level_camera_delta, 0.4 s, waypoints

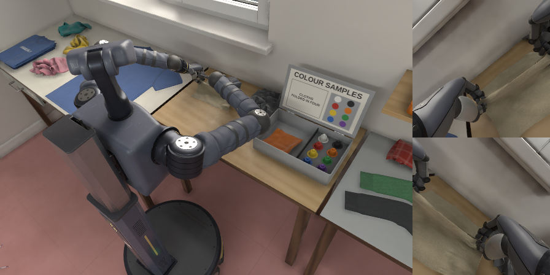R 17 951 1119, 6 99 10, 58 -11 80, 0, tips 16 45 121, 23 59 125, 6 58 124, -10 43 56, -22 42 51. L -143 952 1246, 9 99 6, -68 11 -72, 0, tips 17 -44 122, 23 -59 125, 6 -57 124, -10 -43 56, -22 -42 51. Base. Camera 1006, -8 75 66, 99 11 0

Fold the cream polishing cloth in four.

R499473498518501487500t501512495i499491497m499493497r499500500l500500500 L498473499516499485500t501486494i499509497m500508497r500500500l501501501 B500500500
